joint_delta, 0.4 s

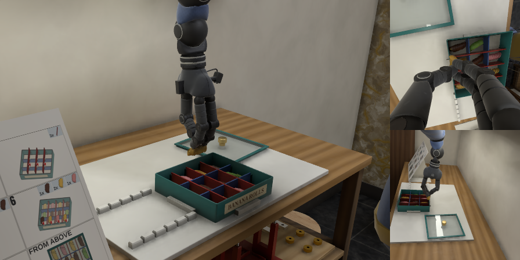R joints 105 25 -119 105 -69 14 -1, 702 -95 113, -12 -4 -99, -97 19 11, 0, tips 0 -5 175, 15 3 177, -15 3 177. Torso joints 668. Base. Camera -30 718 533, 63 -69 -34, -72 -69 5

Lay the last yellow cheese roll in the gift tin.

R479564542626480426952500t500511494i500491495m500491496 T501
